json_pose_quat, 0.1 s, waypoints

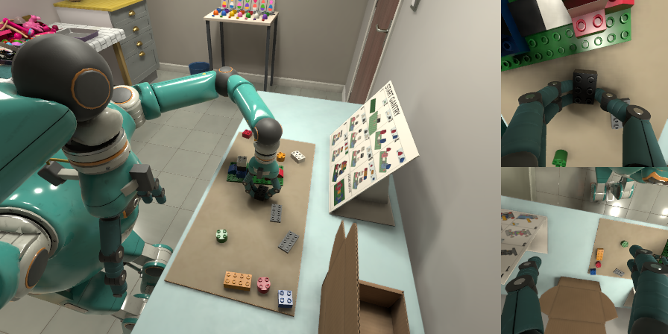R 311 -231 1117, 0 0 -100, 0 100 0, 126, tips 0 -75 146, 12 74 147, -12 74 147. L 502 124 828, -3 1 -100, 94 -34 -3, 26, tips 0 21 145, 12 -22 146, -12 -22 146. Base. Camera 475 -449 1454, -1 74 -67, 100 3 2
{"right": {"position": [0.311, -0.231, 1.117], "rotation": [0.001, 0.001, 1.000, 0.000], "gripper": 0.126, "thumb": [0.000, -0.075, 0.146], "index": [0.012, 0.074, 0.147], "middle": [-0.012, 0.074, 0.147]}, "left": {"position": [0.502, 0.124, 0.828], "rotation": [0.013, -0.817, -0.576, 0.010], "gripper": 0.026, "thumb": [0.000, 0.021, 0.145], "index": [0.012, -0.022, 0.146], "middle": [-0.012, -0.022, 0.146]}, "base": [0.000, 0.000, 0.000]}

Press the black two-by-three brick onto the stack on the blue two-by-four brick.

{"right": {"position": [0.311, -0.232, 1.117]}, "left": {"position": [0.501, 0.124, 0.829], "rotation": [0.011, -0.818, -0.575, 0.010], "gripper": 0.011, "thumb": [0.000, 0.000, 0.135], "index": [0.012, -0.005, 0.141], "middle": [-0.012, -0.005, 0.141]}, "base": [0.000, 0.000, 0.001]}
